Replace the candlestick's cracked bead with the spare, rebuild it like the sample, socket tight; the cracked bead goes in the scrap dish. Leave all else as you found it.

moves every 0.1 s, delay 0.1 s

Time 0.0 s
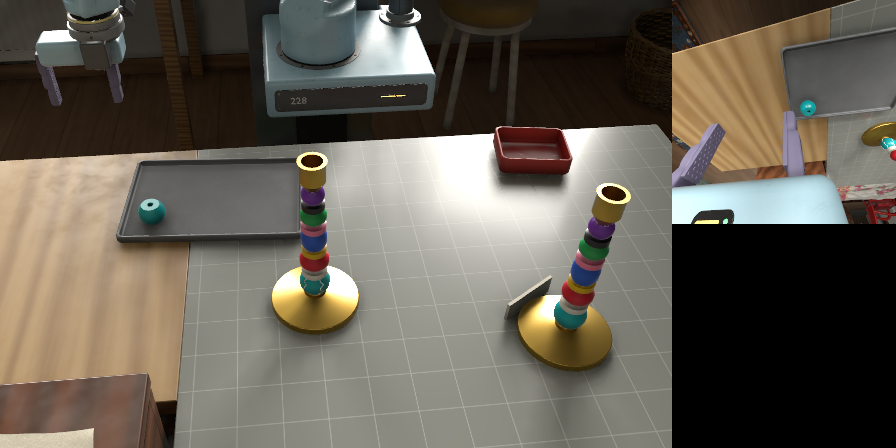C542 R425627451500600500600500509072e462533510

hold
R504498497500505500500
R510495492500514500500
R518490484500526500500
R526485476500538500500
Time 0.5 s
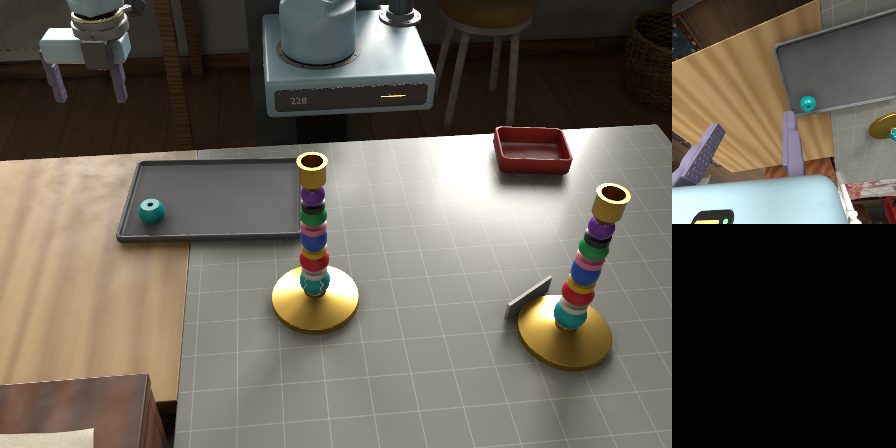C542 R428625449500600500600500494072e464533509

R531482472500545500500
R532481472500547500500
R532482472500547500500
R532483472500546500500
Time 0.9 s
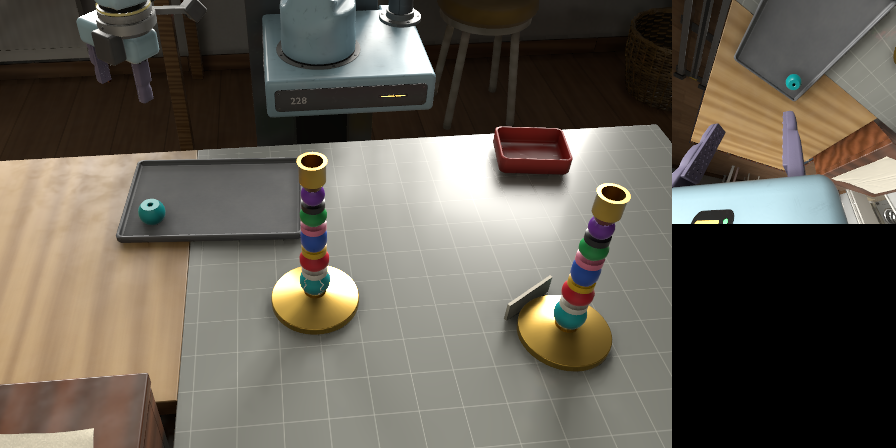C542 R441617437500600500574500433072e474533504

R532483471500547500500
R533483470500548499500
R533485470500549499500
R533488470500549500500
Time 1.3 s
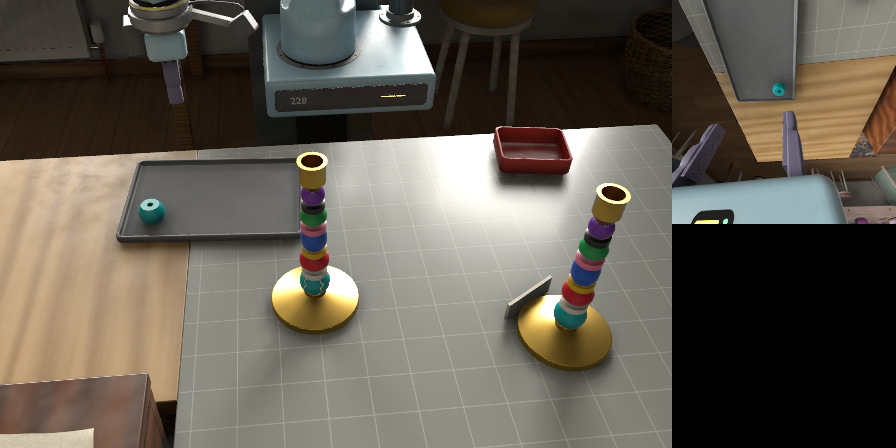C542 R455610424500600500513500401072e484535497

R535489469500549500500
R535491469500549500474
R535493469500550500500
R537495467500552500500
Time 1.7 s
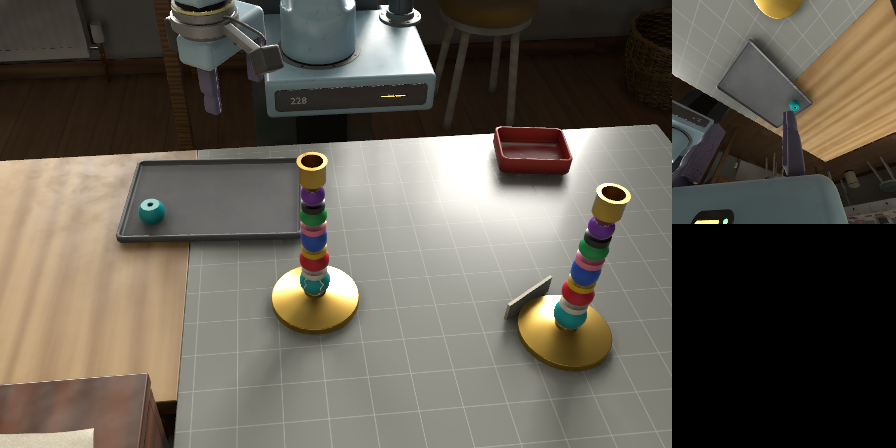C542 R470605410500600500442500419070e495542488

R537497467500552500500
R537499467500551500500
R531500472499543500500
R522501480499530500500
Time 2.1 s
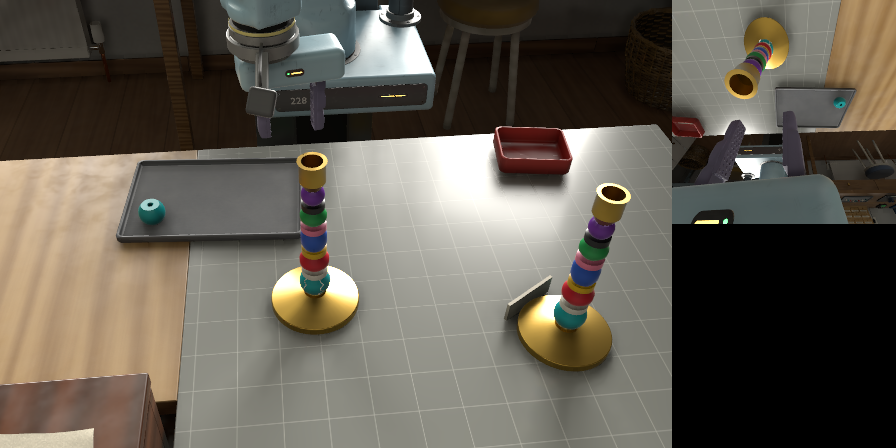C542 R486604396500600501402500481046e505555476

R512500489499518500500
R504501495500507500500
hold
hold
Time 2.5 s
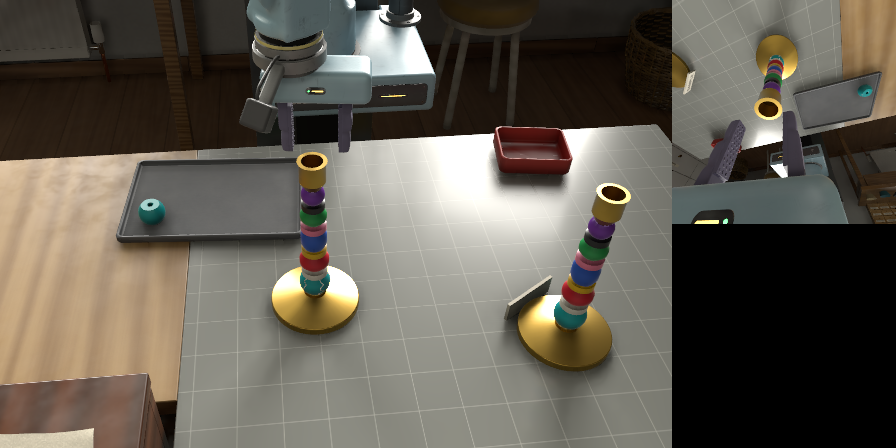C542 R491604392500600500400500504046e507562471

hold
R499506499
R498514498499499500500
R499521498
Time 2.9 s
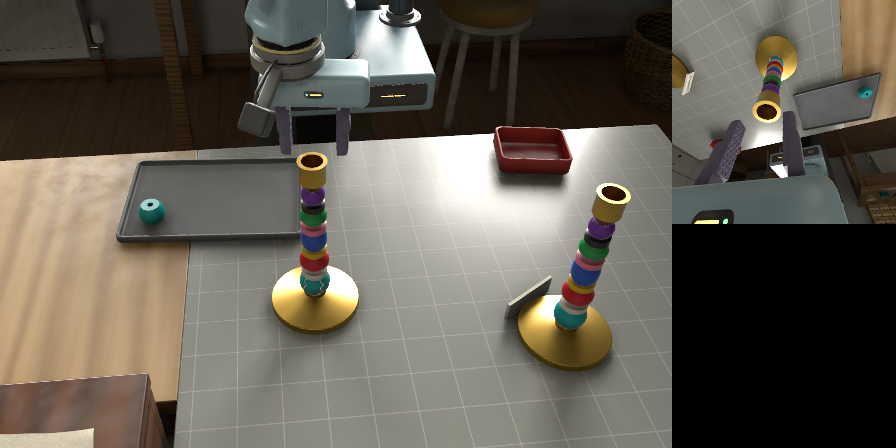C542 R490606391500600500400500504046e507562471

R500523499500500500492
R502517500
R503508500
hold
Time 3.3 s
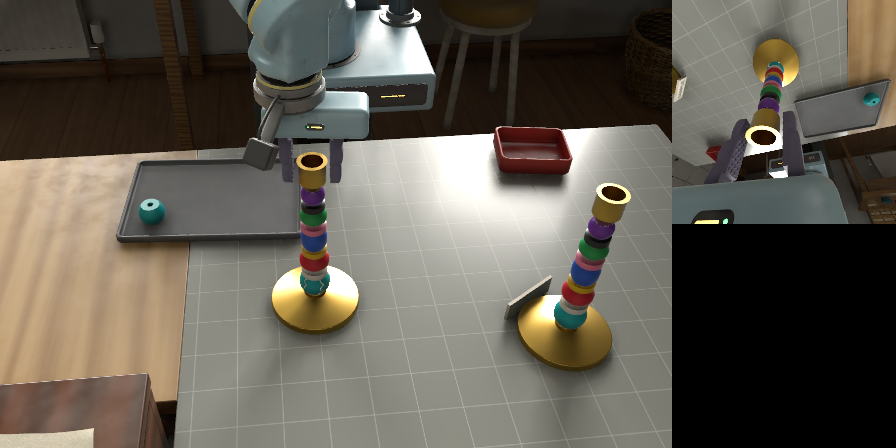C542 R491614391500600500400500503038e509563471

hold
R500500500500500500462
hold
hold
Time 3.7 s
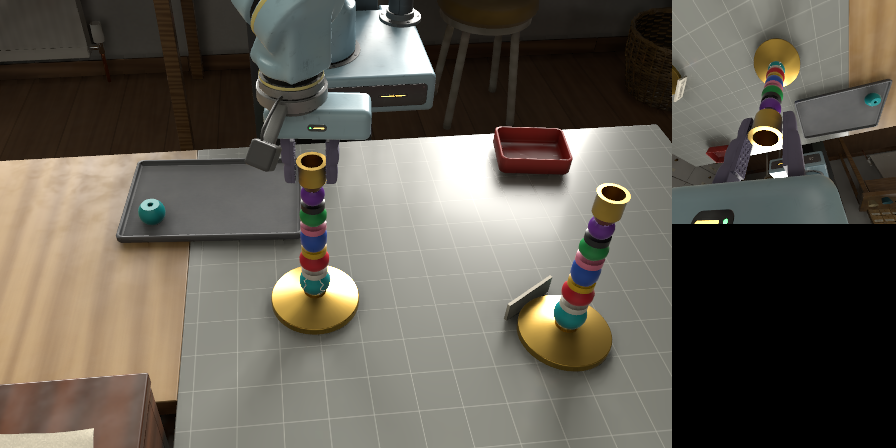C542 R491614391500600500400500503030e509563471

hold
hold
hold
R499502498500486500500
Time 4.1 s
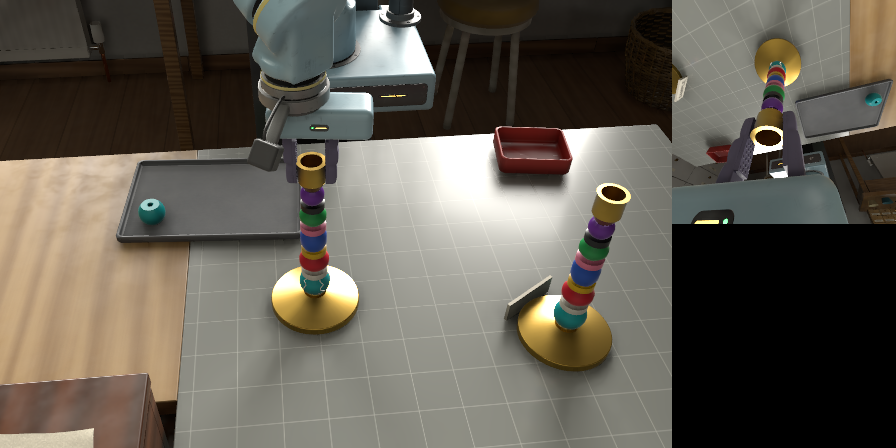C542 R491614391500600500400500503029e509563471

R499502496500471500500
R500502495500458500500
R501502494500451500500
R502502494500446500500
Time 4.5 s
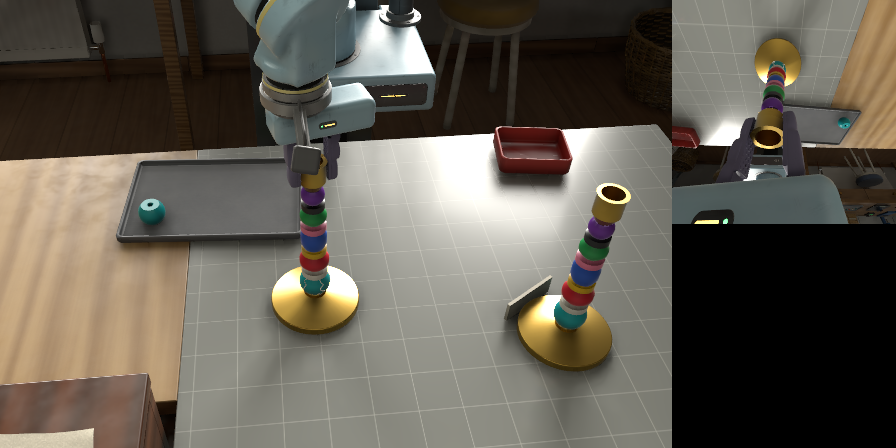C542 R492614389500600500410500457029e507564470

R503502495500446500500
R504502496500445500500
R504502497500446500500
R505501499500444500500
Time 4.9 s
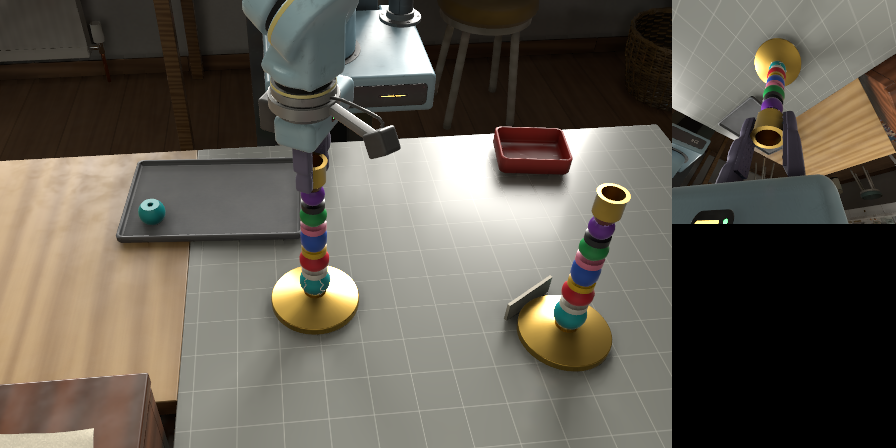C542 R494614387500600500468500405029e503565469

R505501500500444500500
R504501501500446500500
R504501502500445500500
R503501503499445500500
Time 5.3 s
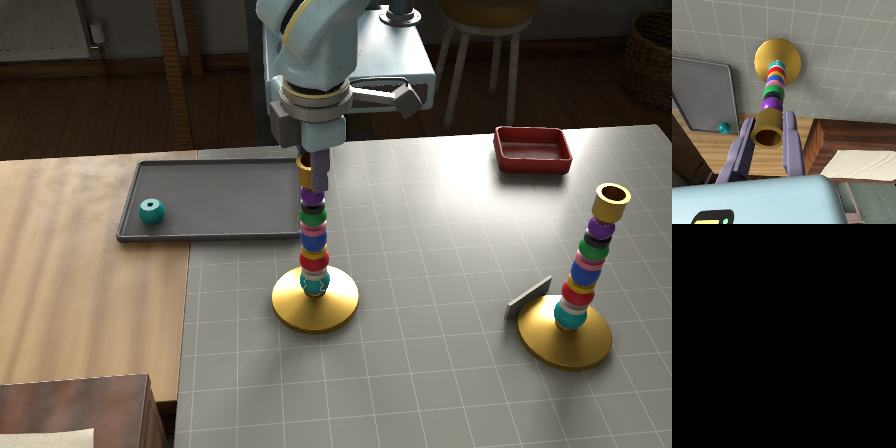C542 R497614388500600500548500412029e501564469

R503501505499445500500
R502501505500444500500
R500501505500445500500
R499501506500445500500
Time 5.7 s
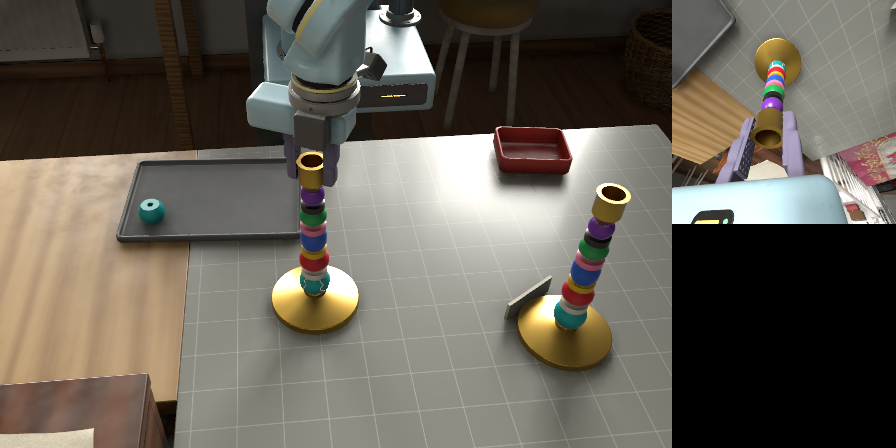C542 R499614390500600500597500475029e498561471

R498501506499444500500
R496501506499444500500
R495500505500446500500
R494500504500446500500
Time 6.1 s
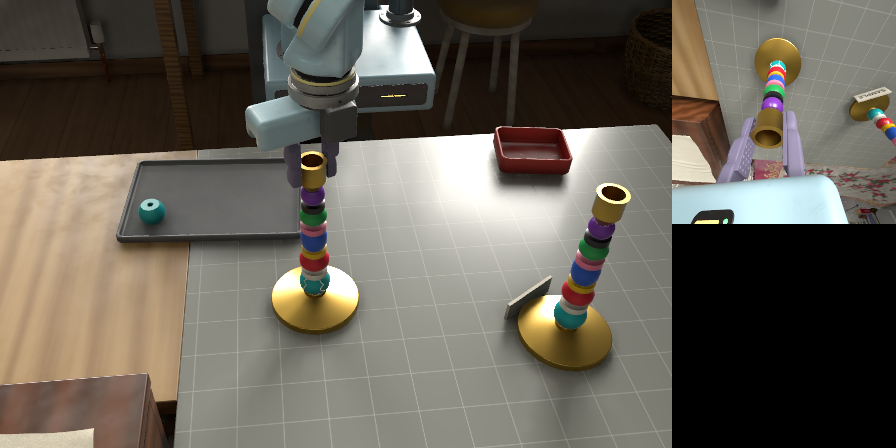C542 R498614393500600500584500554029e494557474

R493500503500447500500
R493500502500448500500
R493500501499448500500
R492500500499448500500
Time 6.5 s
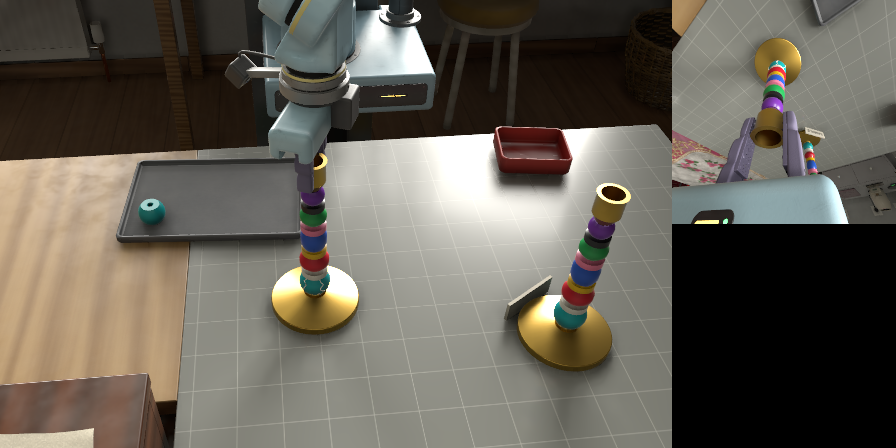C542 R496614395500600500521500598029e489555475

R493500498500450500500
R494500498500463500500
R497500499500484499500
hold
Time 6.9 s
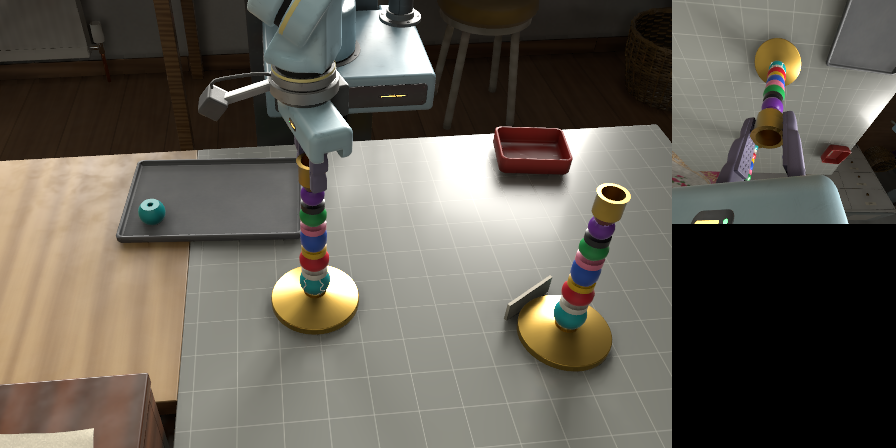C542 R493614394500600500461500592029e485556475

hold
R499500500499500500514
hold
hold
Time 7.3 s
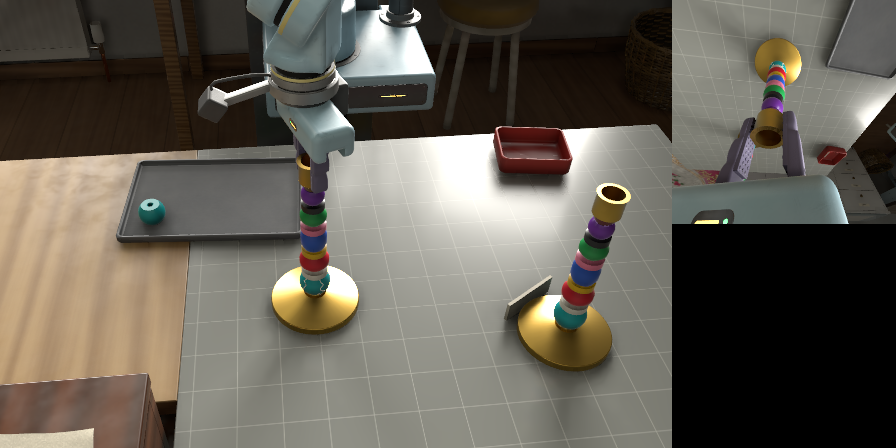C542 R493614394500600500459500591033e485556475

hold
R501499500500505500500
R503499503500523500500
R506500505500541500500
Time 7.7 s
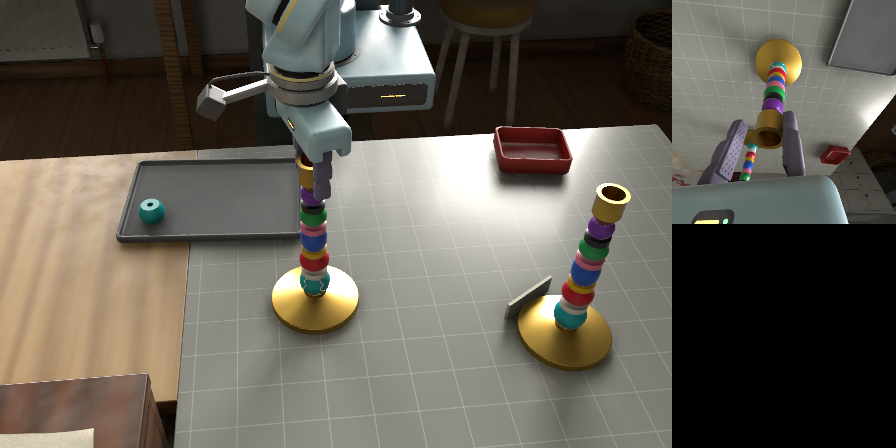C542 R493614394500600499467500594044e484556475

R508500504500549499500e507496502
R508500500501552499500
R508500497501551500500
R509500496500552500500
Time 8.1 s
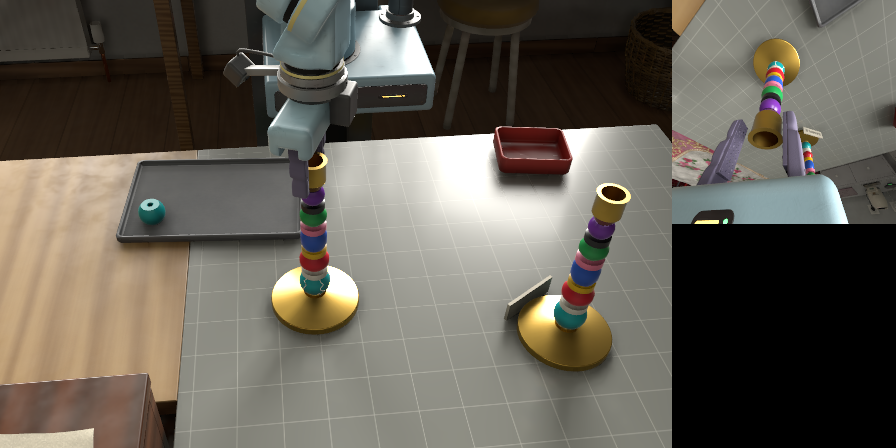C542 R496614395501600500539500592044e488554476

R507501495500552500500
R505500493500553500500
R504501491501555500500
R502500491501556500500
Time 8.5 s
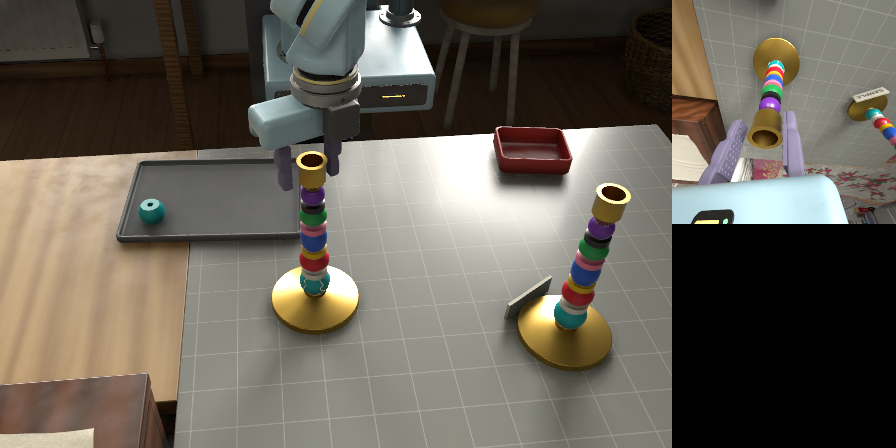C542 R499614393500600499593500536044e494556475

R500500490500556500500
R498500490500557500500
R496500491500557500500
R495501492500558500500
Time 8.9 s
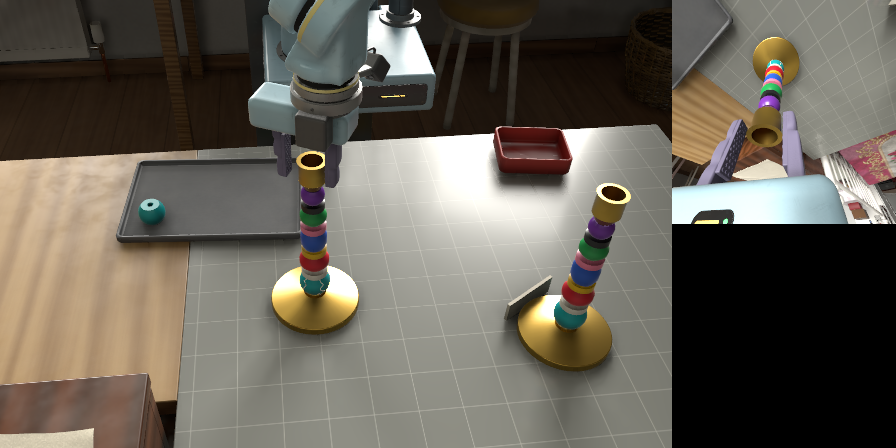C542 R499614388500600500588500453044e499562471

R494500494500557499500
R491500495501555499500
R490500497501555500500
R491501499500554500500
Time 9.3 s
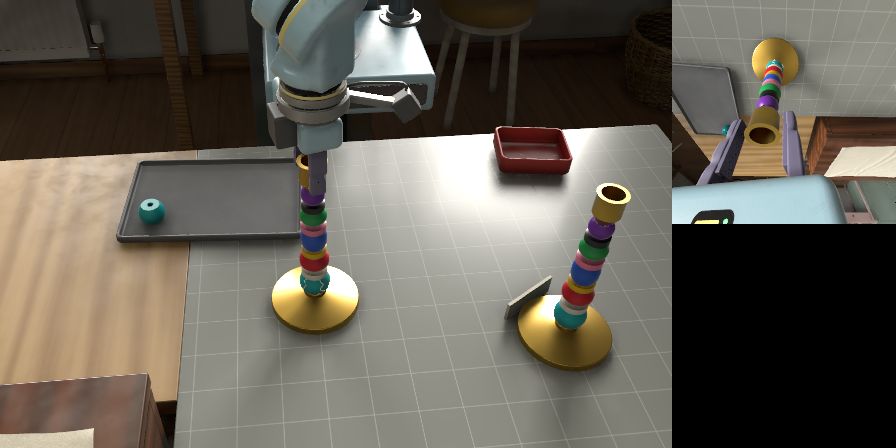C542 R496614386500600500523500403044e500567468

R491500501500554500500
R491500503500554500500
R492501504500554500500
R493500507500555500500
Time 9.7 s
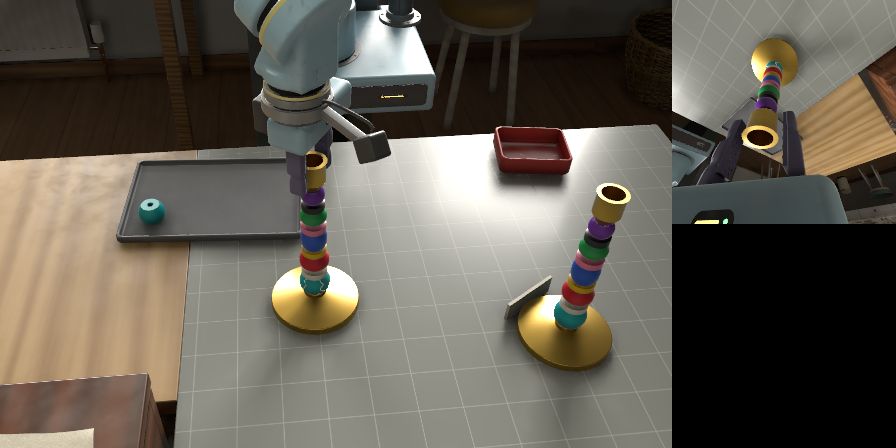C542 R492614387500600500444500417044e502567468

R494500507500554500500
R497499508500553500500
R498500509500553500500
R498500506500536500500
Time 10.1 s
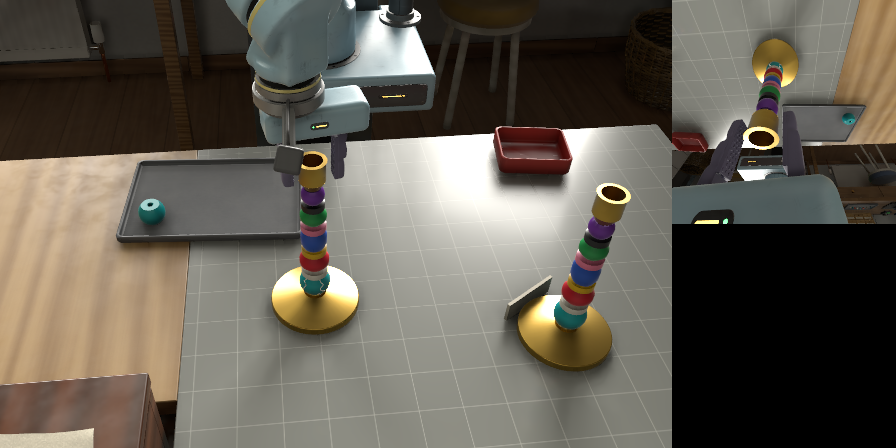C542 R490614390500600500401500484044e506564470

hold
R499500500500502500500
hold
R500500500500500500493
R503501500
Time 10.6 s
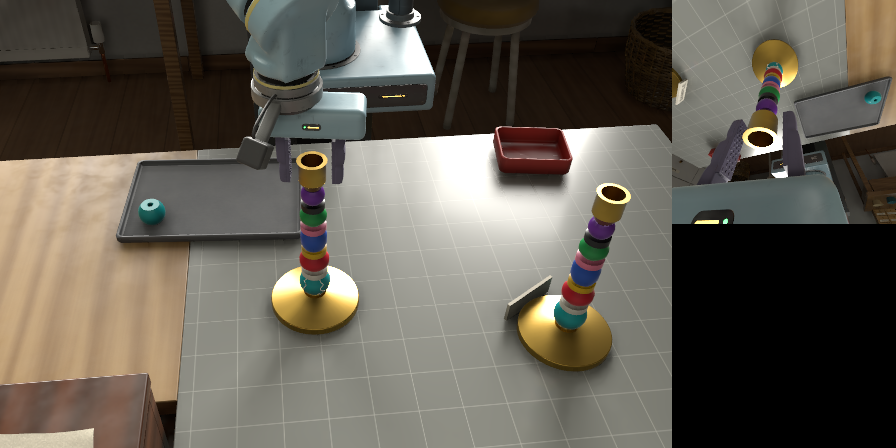C542 R490614391500600500400500506044e508563471

R506501500500500500460
R505501500501500500463
hold
hold
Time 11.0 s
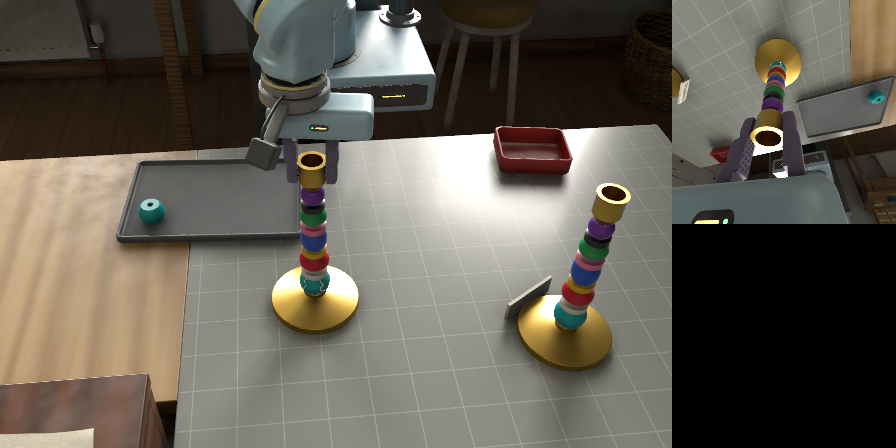C542 R491614391500600500400500506030e509564471

R499500500500499500500
R500501498500482500500
R500501495500460500500
R501501494500448500500
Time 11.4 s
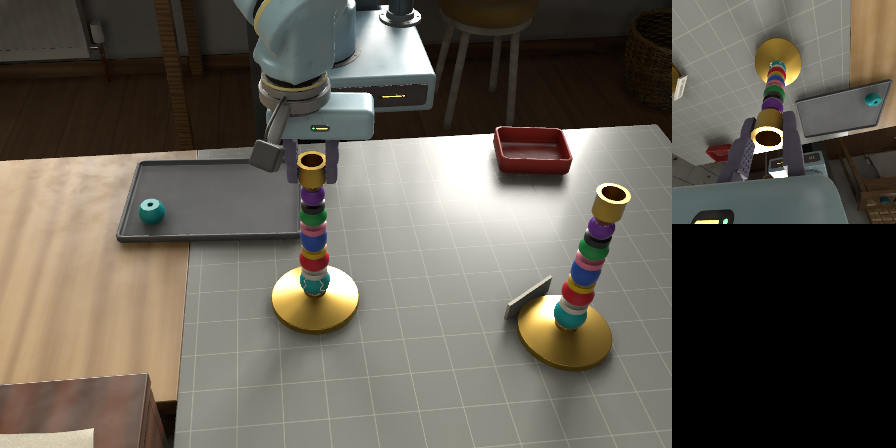C542 R492614391500600500400500496029e508564470

R502501494500445499500
R504501495500445499500
R505501495499445499500
R505501497500446499500
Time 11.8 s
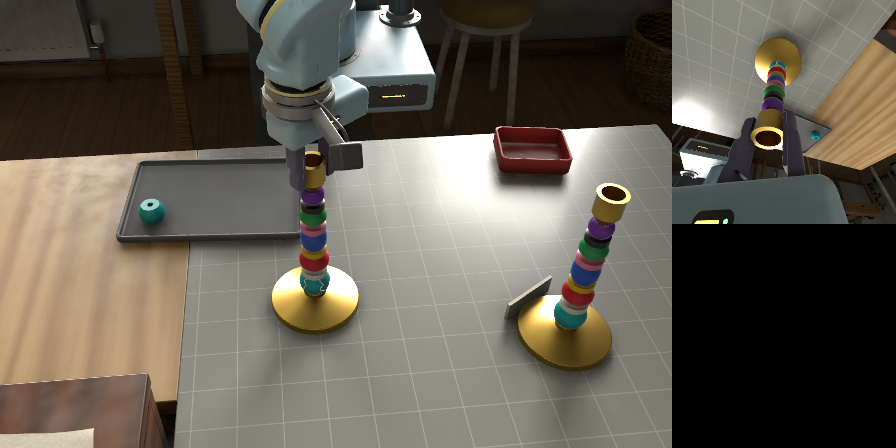C542 R493614388500600500433500426029e504565469

R506500498500445499500
R506500499500446499500
R506500501500445500500
R506500502500445500500
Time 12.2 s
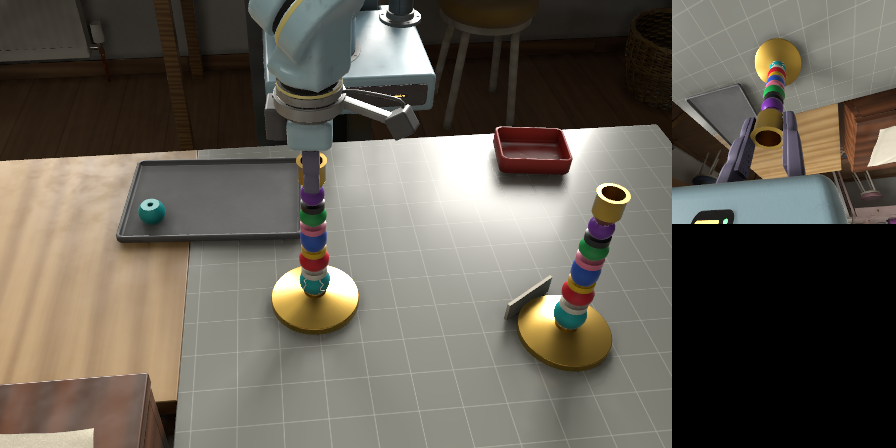C542 R496614387500600500508500400029e501565468

R505500503500445499500
R504500504500446499500
R504500505499445500500
R503500506499444500500
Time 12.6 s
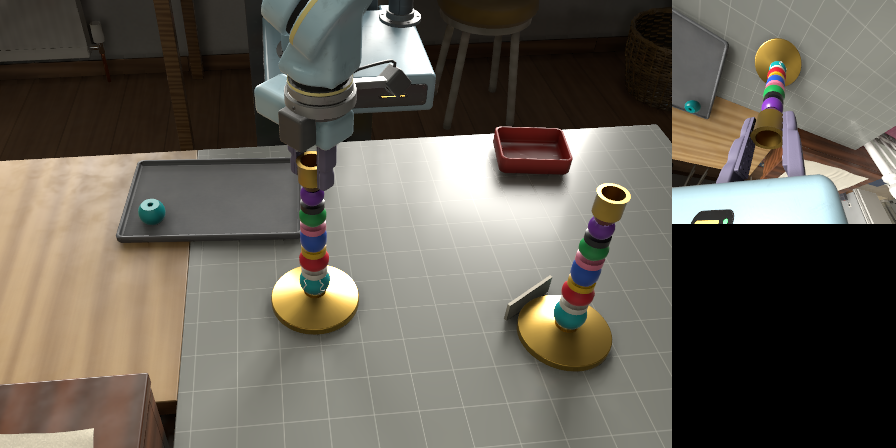C542 R498614389500600500579500438029e499563470

R501500506500443499500
R500500506500445499500
R499500506499446499500
R497500506499446499500
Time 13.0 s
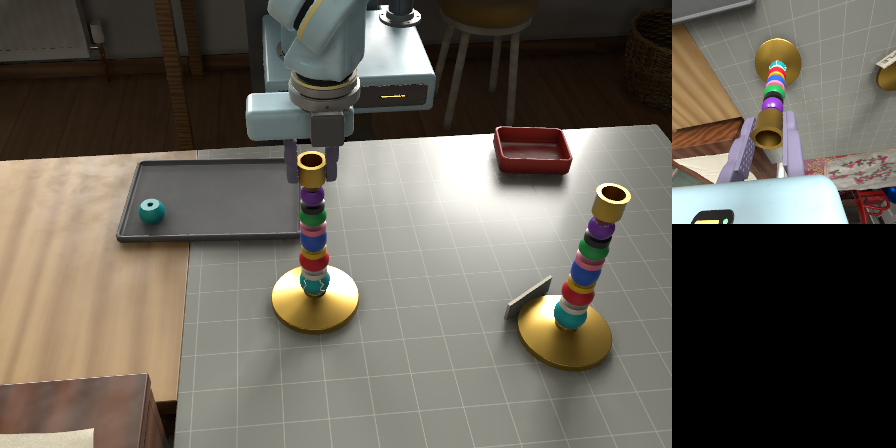C542 R499614392500600500598500518029e496558473

R496500504500446499500
R496500503500448499500
R495500503500449499500
R494500502500449499500
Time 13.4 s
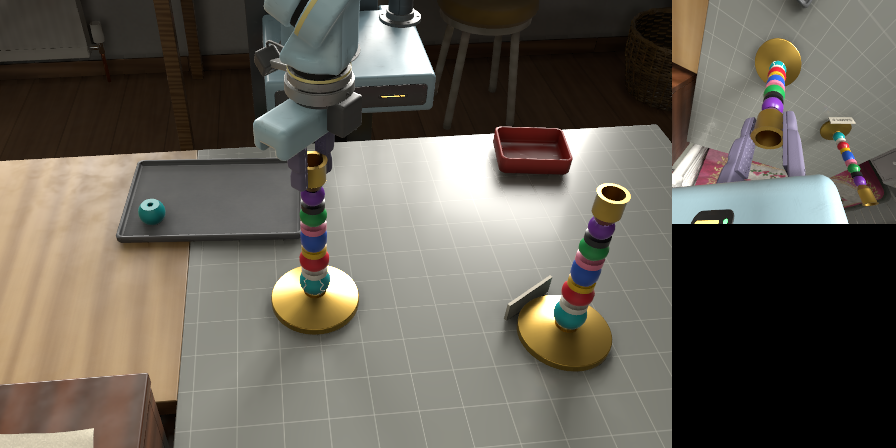C542 R497614394500600500556500583029e491556475

R494500501500448499500
R494500499500450499500
R496500499500459499500
R498500499500477499500
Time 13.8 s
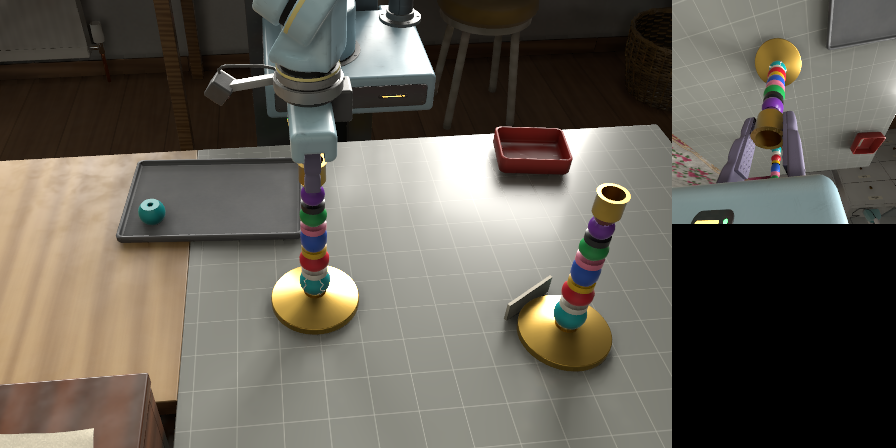C542 R494614394500600500482500598029e486556475

hold
hold
R501500500500500500515
hold
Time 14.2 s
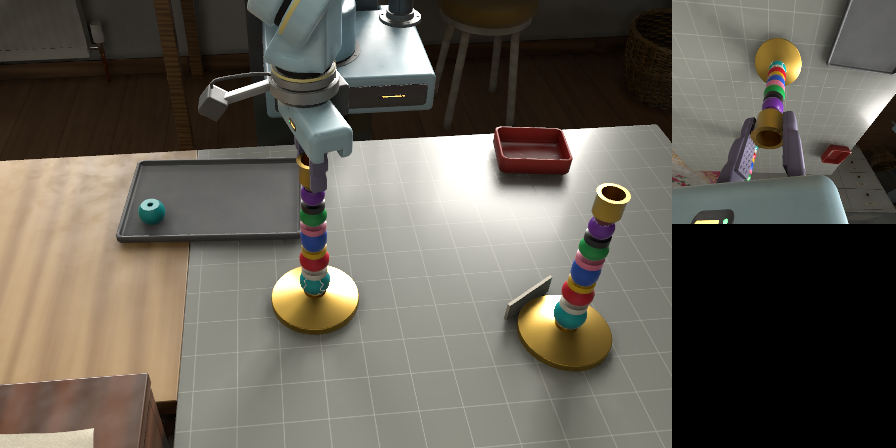C542 R494614394500600500463500593029e485556475

hold
R500500500
R500500500500502499500
R502500502500517500500
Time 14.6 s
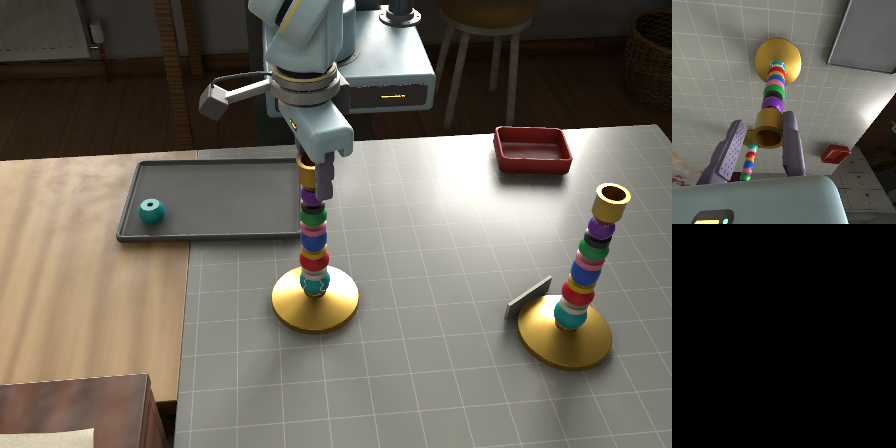C542 R494614394500600500463500593044e485556475

R505500504500536500500e503494503
R508499504500548500500
R507500501500551500500
R508501498500552500500
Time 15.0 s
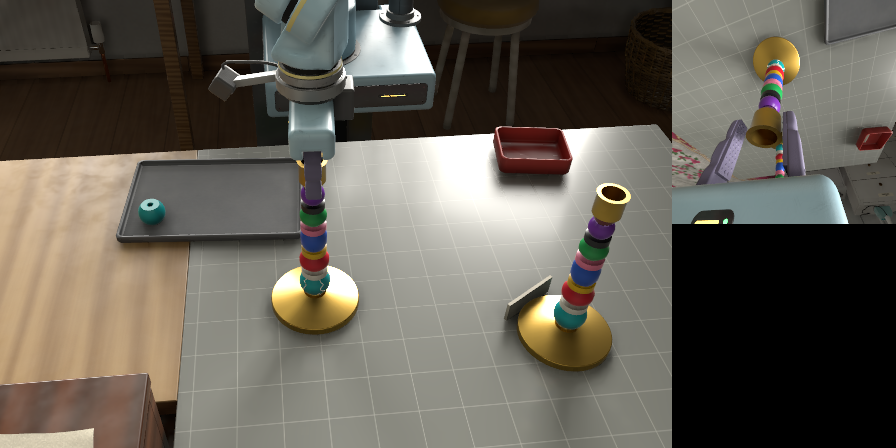C542 R495614396500600500507500600044e486554476

R508500496501553500500
R507500494501554500500
R506501492500555500500
R504500492500554500500
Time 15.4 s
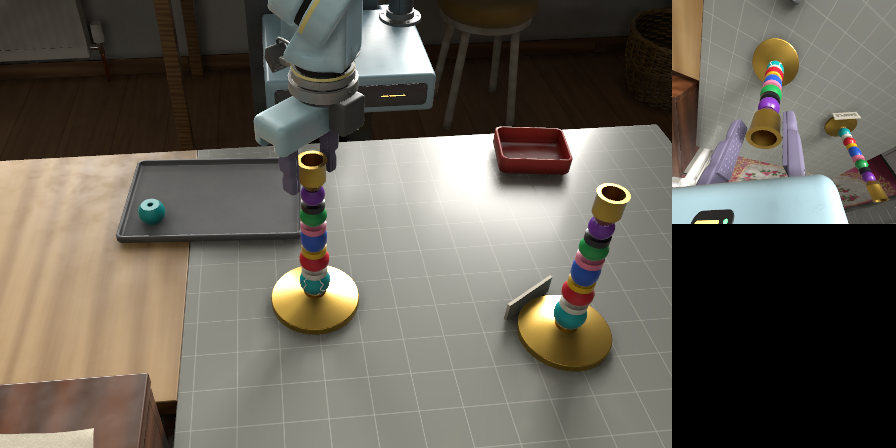C542 R499614394500600500577500564044e492556475

R502499492500555500500
R501501491501556500500
R498500491501556500500
R497501490501557500500
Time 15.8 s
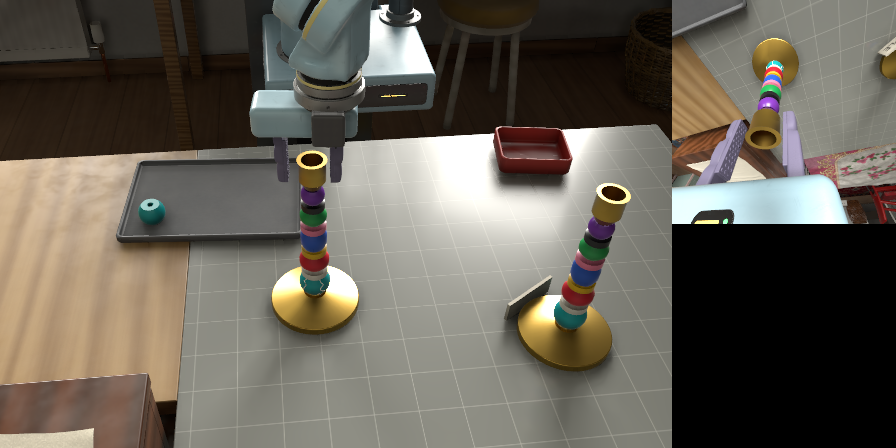C542 R500614390500600500599500487044e498560472

R494500492500556500500
R493501493500557500500
R492500495500555500500
R492501497501555500500
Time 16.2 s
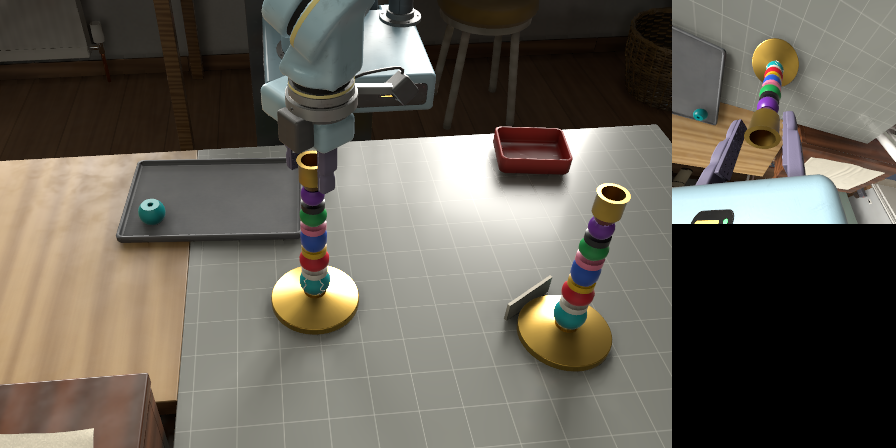C542 R498614387500600500555500416044e500565468

R491500499501555500500
R490500500500555500500
R490500502500554500500
R492500505500553500500
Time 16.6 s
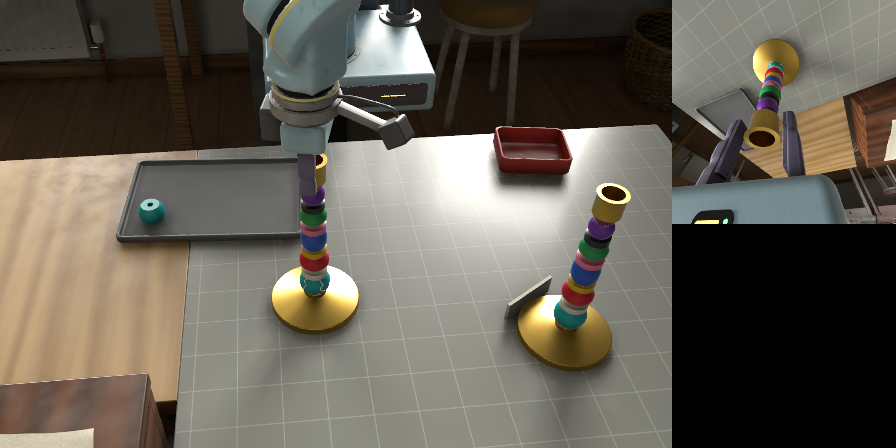C542 R494614386500600500475500403044e501567467

R494500506500554500500
R494500507500555500500
R495500508500554500500
R497500509500553500500
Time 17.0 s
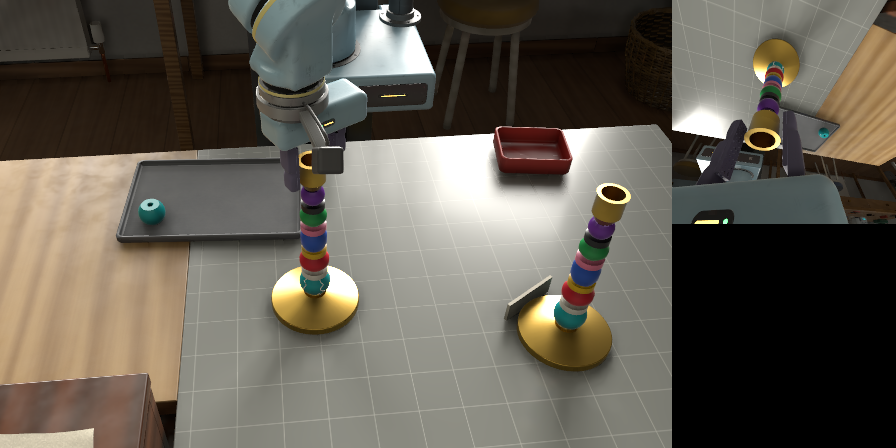C542 R491614388500600500412500452044e504565469

R499500507501539500500
R499500503500519500500
hold
hold
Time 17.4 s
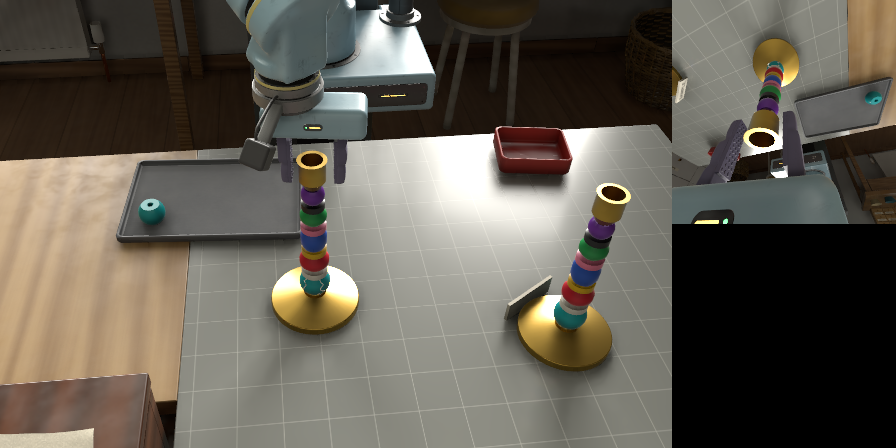C542 R490614391501600500400501507044e508563471

R501500500500499500493
R503499500501499501500
R505499500501499501460
R504500499500499500460
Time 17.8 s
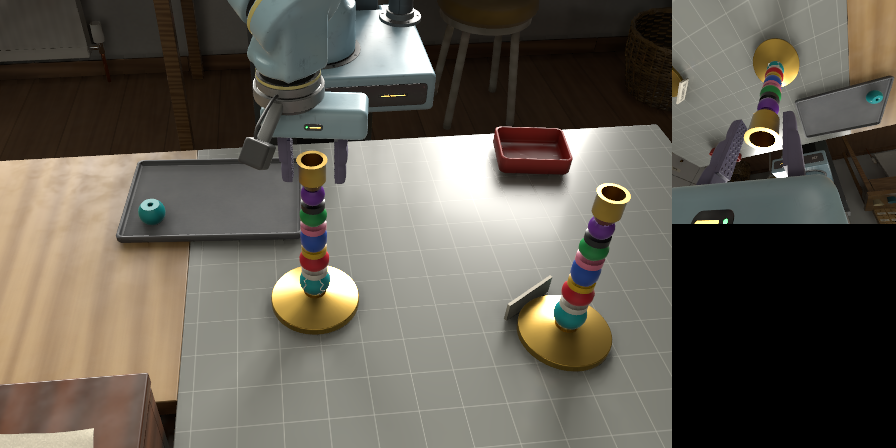C542 R490614391500600500400500506044e509563471

R501500500500499500460
R500500500500500500468
hold
hold
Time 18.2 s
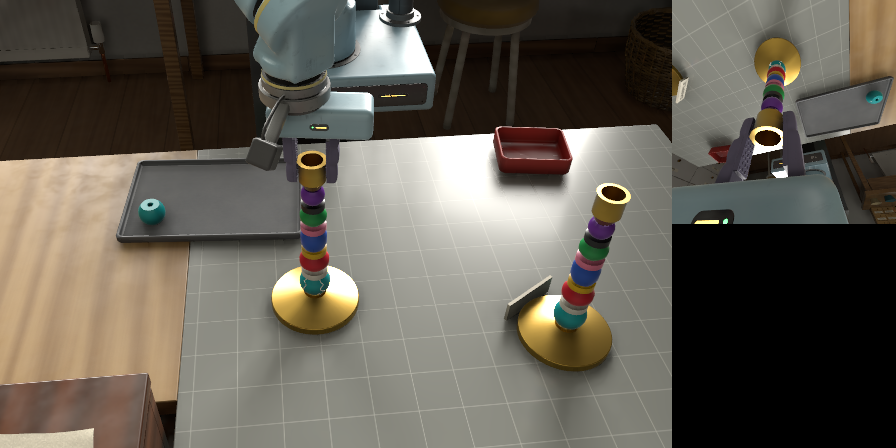C542 R491614391500600500400500505030e509563471

R500500500500496500500
R500500497500477500500
R501500495500457500500
R502500494500447500500
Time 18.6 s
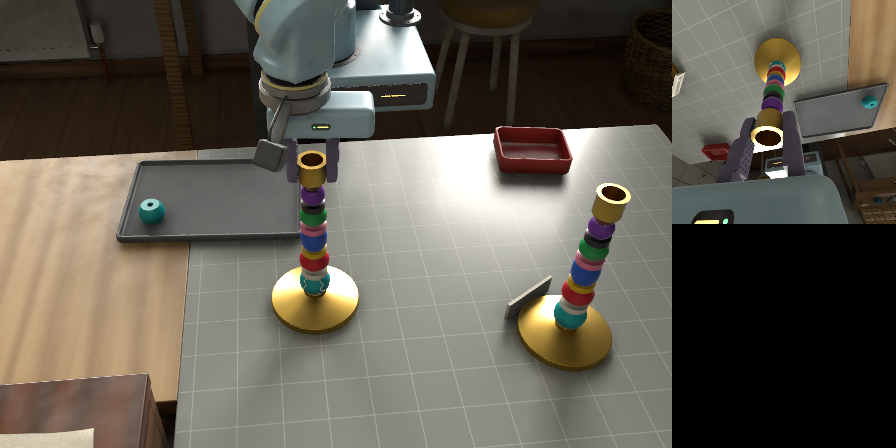C542 R492614390500600500400500491030e508563470

R503500494500446499500
R505500495500445499500
R505500496500447499500
R506500497500446499500
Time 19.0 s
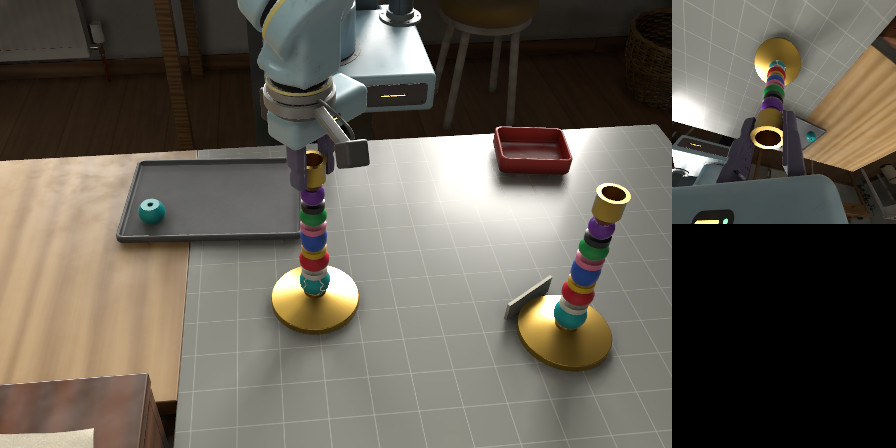C542 R493614388499600500437500422030e503565469

R506500499500445499500
R506500500501446500500
R506500501501446500500
R506500502500446500500
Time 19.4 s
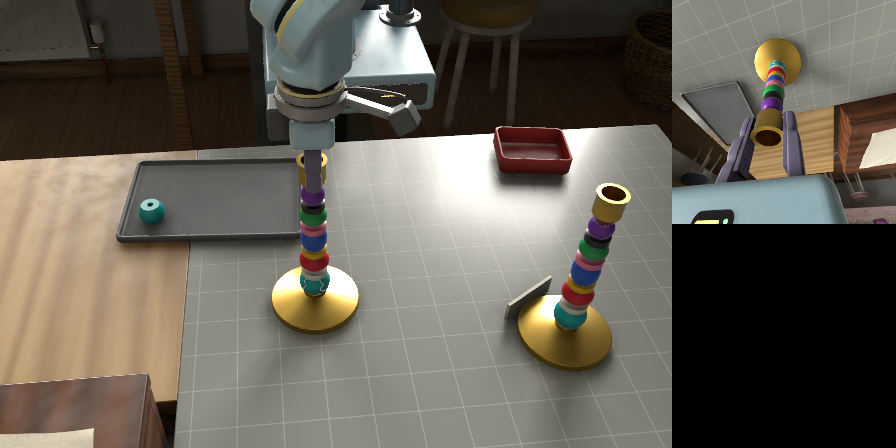C542 R496614387500600500514500401030e501565469

R505500504500445500500
R504500505500446500500
R503500506501445500500
R502500506501445500500
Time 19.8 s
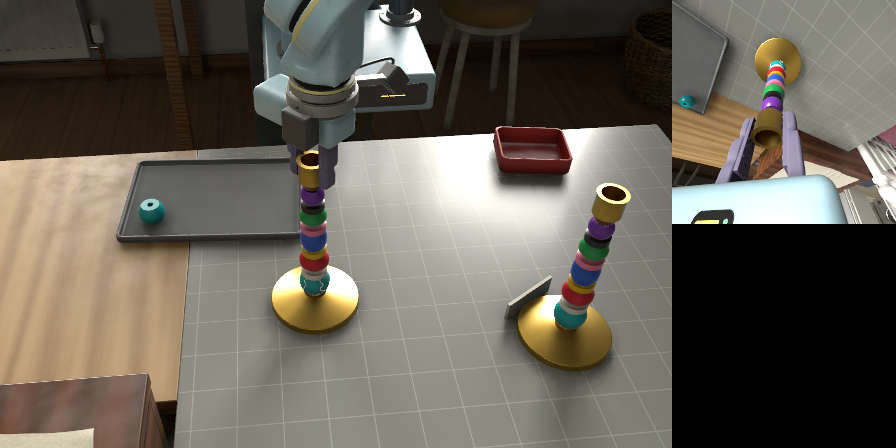C542 R498614389500600500582500443029e499562470

R501500507500444500500
R500500507500445500500
R498500506500445500500
R497500505500446500500
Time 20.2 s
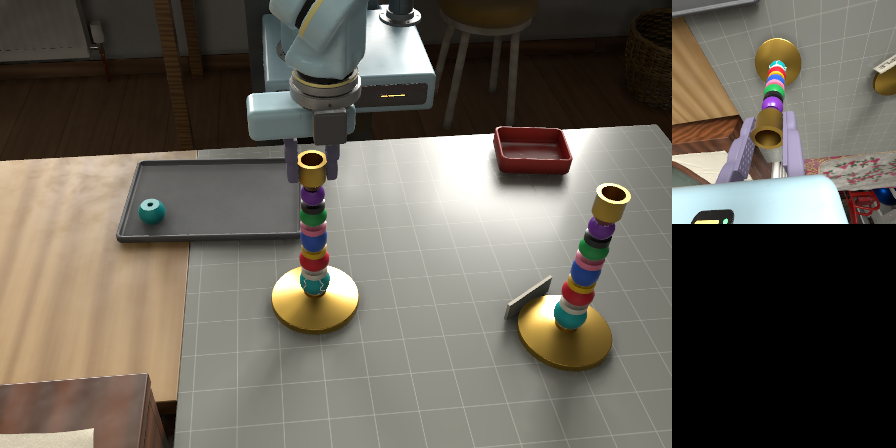C542 R499614392500600500597500523029e495558473

R496500505500446500500
R495500504500448500500
R495500502501448500500
R495500501501449500500
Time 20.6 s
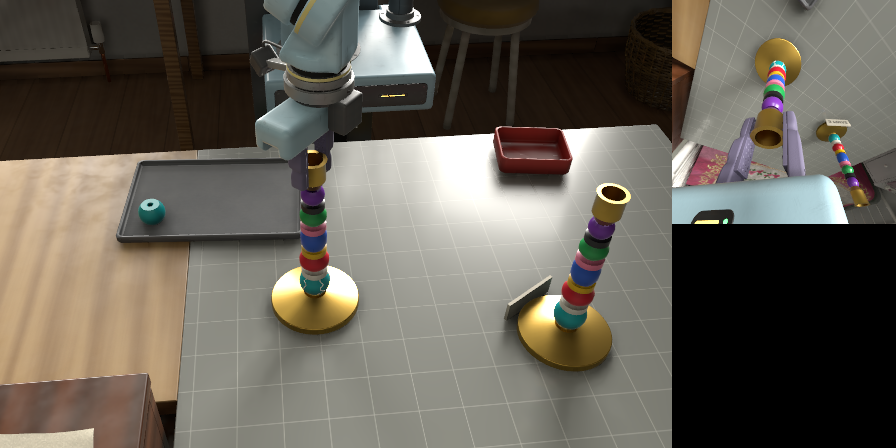C542 R497614394499600500551500586029e490555475

R494500500500449499500
R494500500500450499500e485503499
R496500499500462499500
R499499499501481499500
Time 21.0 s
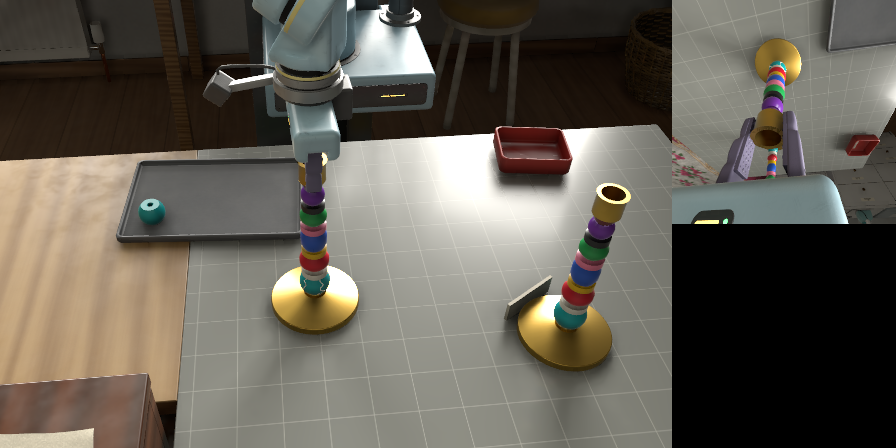C542 R494614394499600500478500597029e485556475

hold
hold
hold
R501500501500501500514
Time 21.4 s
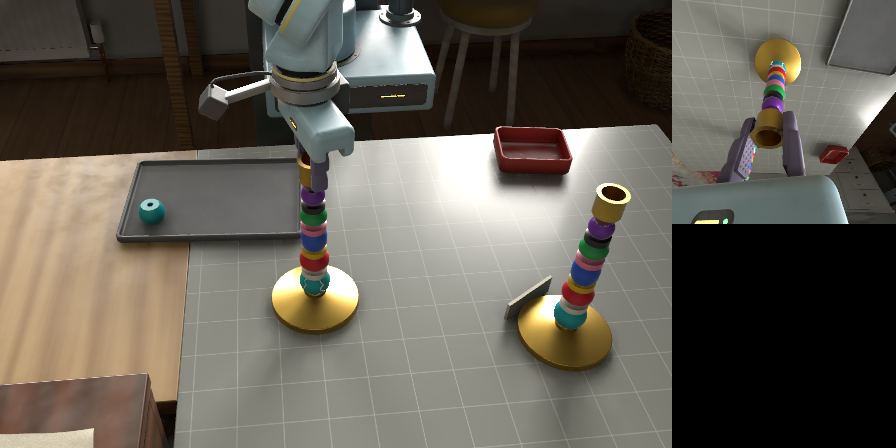C542 R494614394500600500461500592029e484557475

hold
R500500500
hold
R501500501500511500500
